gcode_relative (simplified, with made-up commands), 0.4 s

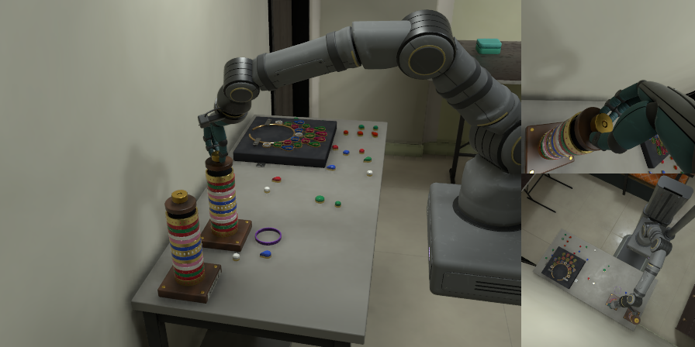R 612 28 210, 0 0 -100, 68 -73 0, 26, tips 13 20 104, 18 59 105, 3 58 105. Base. Camera 262 980 709, 23 -85 -48, -97 -24 -4

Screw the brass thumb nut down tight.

G91 G1 X-1.6 Y-0.2 Z-1.3 A0.0 B0.4 C40.4 S38.2
M100 (thumb) 0.1 -5.9 0.1
M100 (index) 0.0 4.3 0.0
M100 (middle) -0.1 6.3 0.1
